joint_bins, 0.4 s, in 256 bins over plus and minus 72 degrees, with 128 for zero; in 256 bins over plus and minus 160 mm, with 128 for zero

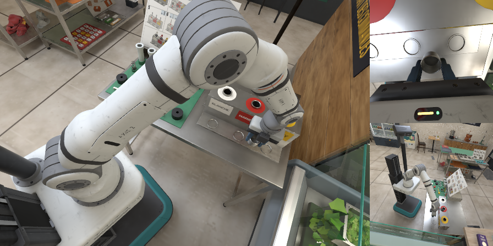R joints 28 41 95 2 43 -49, 574 -268 73, 3 1 -100, 33 -95 0, 41. Torso joints 445. Base. Camera 124 -260 687, 41 32 -85, 72 -69 9

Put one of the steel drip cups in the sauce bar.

132 142 104 129 138 123 71 128 128 128 128
